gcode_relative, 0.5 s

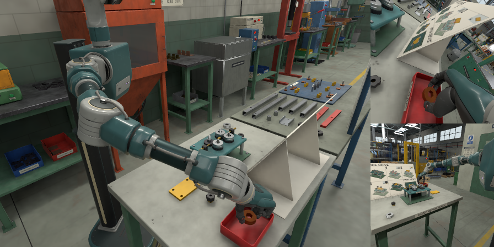R 652 -400 48, -1 1 -100, 75 66 0, 33, tips 16 22 124, 24 69 125, 6 69 125, -10 42 56, -22 42 51. Base. Camera 584 -860 566, -20 86 -46, 98 21 -3

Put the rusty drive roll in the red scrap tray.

G91 G1 X-0.2 Y0.1 Z-11.7 A0.0 B0.0 C0.0 S18.2
